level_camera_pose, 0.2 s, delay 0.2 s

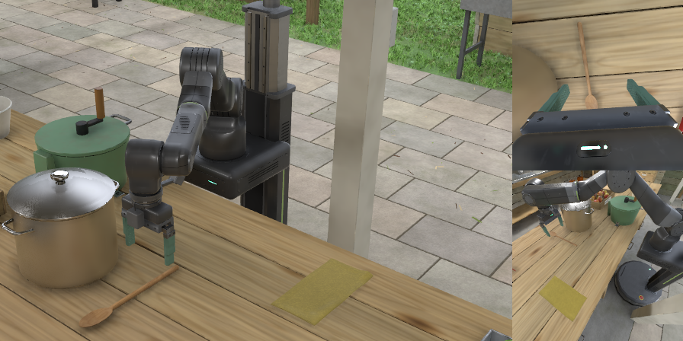R -220 930 1408, 0 100 0, 78 0 -62, 110. Camera 1883, 1 46 89, 100 -2 0
R445732602500600500578500438110

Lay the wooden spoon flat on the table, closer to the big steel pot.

done
